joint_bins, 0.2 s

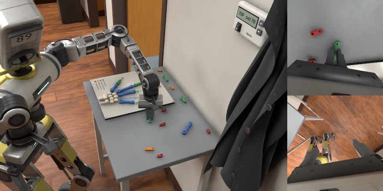R joints 6 113 28 127 -51 101 -135, 265 -305 295, 0 0 -100, 0 -100 0, 110. L joints 96 50 -116 97 -88 69 -31, 457 260 15, 0 0 -100, -97 -23 0, 10. Torso joints 410. Base. Camera 644 -665 910, -18 76 -63, 97 24 1

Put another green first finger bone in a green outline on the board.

128 128 128 128 128 128 128 255 135 131 131 132 132 137 128 0 128 128 128 128
